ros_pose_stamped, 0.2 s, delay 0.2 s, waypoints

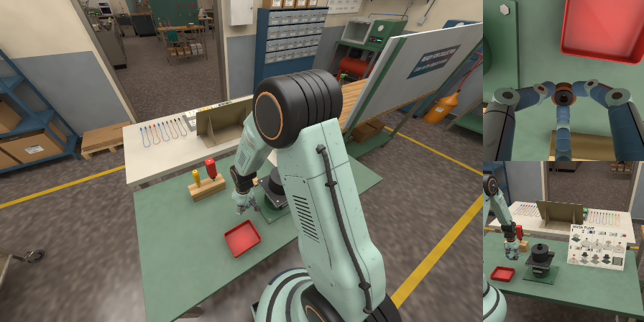R 391 65 102, 0 0 -100, 16 99 0, 25, tips 0 -20 146, 17 10 145, -19 10 146. Base. Camera 47 185 790, 66 -22 -72, -31 -95 0
pose: {position: {x: 0.3912, y: 0.0648, z: 0.1022}, orientation: {x: -0.079, y: -0.997, z: 0.002, w: 0.001}}
gripper: {position: 0.0245}
thumb: {thumb_x: 0.0000, thumb_y: -0.0197, thumb_z: 0.1458}
index: {index_x: 0.0172, index_y: 0.0100, index_z: 0.1455}
middle: {middle_x: -0.0186, middle_y: 0.0102, middle_z: 0.1459}
base: {forward: 0.0000, left: 0.0000, turn_left: 0.000}

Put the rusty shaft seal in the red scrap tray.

pose: {position: {x: 0.3913, y: 0.0647, z: 0.1028}, orientation: {x: -0.079, y: -0.997, z: 0.001, w: 0.000}}
gripper: {position: 0.0097}
thumb: {thumb_x: 0.0000, thumb_y: -0.0073, thumb_z: 0.1403}
index: {index_x: 0.0007, index_y: 0.0024, index_z: 0.1366}
middle: {middle_x: -0.0010, middle_y: 0.0005, middle_z: 0.1371}
base: {forward: -0.0919, left: -0.0371, turn_left: 0.001}
